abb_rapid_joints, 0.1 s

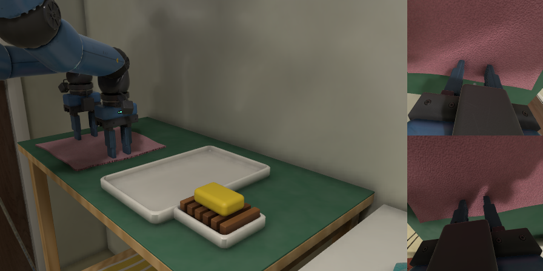R joints -52 26 52 0 -78 -51, 388 172 16, 0 0 -100, 98 22 0, 32. L joints 30 -7 96 0 -88 -107, 344 370 16, 0 0 -100, -97 -22 0, 40. Torso joints 805. Base. Camera 163 -678 322, 46 83 -30, 87 -49 0
T_ROB_R: MoveAbsJ [-51.5,26.2,52.1,0.1,-78.5,-51.2], vmax, fine, tool0;
T_ROB_R: g_MoveTo 31.9;
T_ROB_L: MoveAbsJ [30.3,-7.5,95.9,0.0,-88.4,-107.3], vmax, fine, tool0;
T_ROB_L: g_MoveTo 40.3;
Set_torso [805.0];
Set_base [0.0,0.0,0.0];

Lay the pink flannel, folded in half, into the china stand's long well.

T_ROB_R: MoveAbsJ [-51.5,26.6,50.8,0.1,-77.8,-51.2], vmax, fine, tool0;
T_ROB_R: g_MoveTo 0.1;
T_ROB_L: MoveAbsJ [30.3,-7.3,95.3,0.0,-88.0,-107.3], vmax, fine, tool0;
T_ROB_L: g_MoveTo 0.3;
Set_base [0.0,-0.1,0.0];
